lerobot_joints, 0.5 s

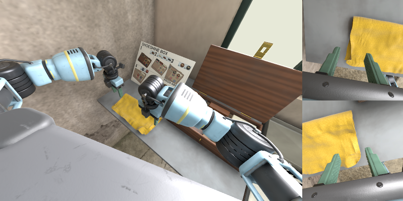R joints 85 -9 -75 75 -120 101 100, 427 123 81, -1 -1 -100, -37 -93 1, 50. L joints 99 56 -89 89 -97 80 12, 526 368 84, 1 -1 -100, -37 -93 0, 49. Torso joints 451. Base. Head 20 50. Camera 159 26 561, 60 22 -77, 34 -94 0
{"right_j1.pos": 84.6, "right_j2.pos": -9.3, "right_j3.pos": -75.3, "right_j4.pos": 75.4, "right_j5.pos": -120.4, "right_j6.pos": 100.5, "right_j7.pos": 100.1, "right_grip.pos": 46, "left_j1.pos": 98.9, "left_j2.pos": 56.2, "left_j3.pos": -88.7, "left_j4.pos": 89.3, "left_j5.pos": -96.9, "left_j6.pos": 80.0, "left_j7.pos": 11.9, "left_grip.pos": 45, "t1.pos": 451.2, "forward.pos": 0.0, "left.pos": 0.0, "turn_left.pos": 0.0, "pan.pos": 20.0, "tilt.pos": 50.0}

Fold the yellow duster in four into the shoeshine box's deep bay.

{"right_j1.pos": 82.7, "right_j2.pos": -9.0, "right_j3.pos": -77.0, "right_j4.pos": 74.5, "right_j5.pos": -122.3, "right_j6.pos": 97.3, "right_j7.pos": 99.6, "right_grip.pos": 46, "left_j1.pos": 96.2, "left_j2.pos": 56.0, "left_j3.pos": -89.1, "left_j4.pos": 88.8, "left_j5.pos": -97.6, "left_j6.pos": 77.2, "left_j7.pos": 11.9, "left_grip.pos": 45, "t1.pos": 451.2, "forward.pos": 0.0, "left.pos": 0.0, "turn_left.pos": 0.0, "pan.pos": 20.0, "tilt.pos": 50.0}
